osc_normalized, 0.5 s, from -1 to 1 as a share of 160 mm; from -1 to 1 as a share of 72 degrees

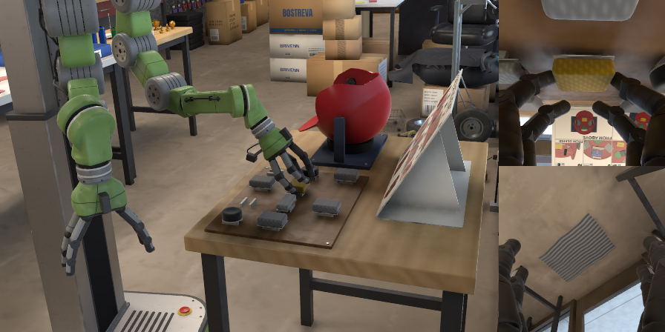R 260 -550 95, 0 0 -100, 78 63 0, 126, tips 18 -74 147, 18 74 147, -18 74 147, -18 -74 147. L 565 -52 38, 60 -12 -79, 19 98 0, 55, tips 18 36 147, 18 -35 146, -18 -21 145, -18 21 145. Base. Camera 730 -1446 629, -20 91 -36, 98 19 -6

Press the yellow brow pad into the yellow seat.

[0.000, 0.000, 0.000, 0.000, 0.000, 0.000, -1.00, 0.000, 0.000, 0.000, 0.000, 0.000, 0.000, 0.000, 0.000, 0.000, 0.000, 0.000, 0.000, 0.000, 0.000, 0.000, 0.000, 0.000, 0.000, 0.43, 0.000, -0.216, -0.076, 0.000, 0.292, -0.131, 0.000, 0.263, -0.123, 0.000, -0.261, -0.129, 0.000, 0.000, 0.000]
